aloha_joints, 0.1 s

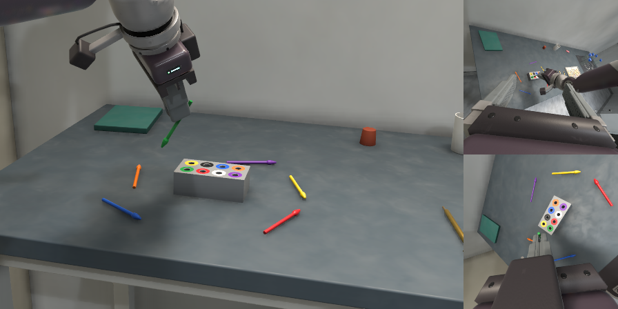R joints -11 43 40 94 20 -30 43, 497 -146 136, 54 -7 -84, -68 -62 -38, 3. L joints 4 -4 43 129 -57 -52 -139, 394 62 372, 58 -62 -53, -46 -78 42, 94. Torso joints 867. Camera -198 -348 341, 92 16 -35, 19 -98 4
[0.062, -0.066, 0.755, 2.257, -0.997, -0.900, -2.429, 1.00, -0.187, 0.751, 0.696, 1.635, 0.355, -0.519, 0.745, 0.04, 0.867]

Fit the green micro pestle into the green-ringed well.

[0.062, -0.066, 0.755, 2.257, -0.997, -0.901, -2.429, 1.00, -0.228, 0.795, 0.670, 1.631, 0.474, -0.578, 0.524, 0.00, 0.867]
